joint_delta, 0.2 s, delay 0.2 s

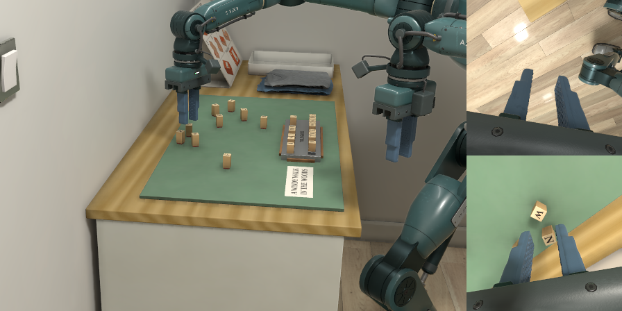R joints 106 74 -121 75 -81 76 -106, 443 -545 76, 1 2 -100, 97 26 2, 27. L joints 93 17 -90 99 93 -91 -9, 414 6 149, 0 1 -100, -100 1 0, 27. Torso joints 245. Base. Camera 1353 629 562, -62 -69 -36, -75 66 2

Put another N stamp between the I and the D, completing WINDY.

R467478505431521485366500
